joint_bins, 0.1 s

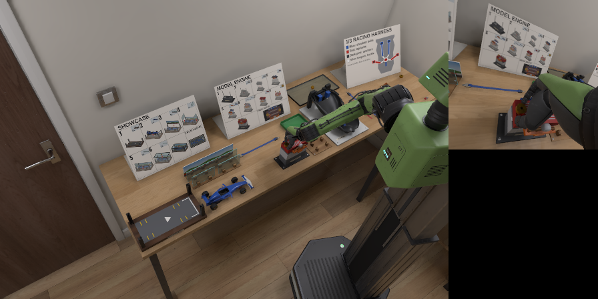R joints -30 44 113 -84 118, 287 -453 145, 18 -1 -98, -4 -100 0, 18, tips 14 24 124, 15 70 125, 7 44 70, -11 42 62. Torso joints 901. Base. Camera 747 606 1447, -9 -63 -77, -99 14 0

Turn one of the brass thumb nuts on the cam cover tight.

118 137 129 147 123 48 128 128 128 128 128 128 128 128 128 128 128 128 128 128 128 128
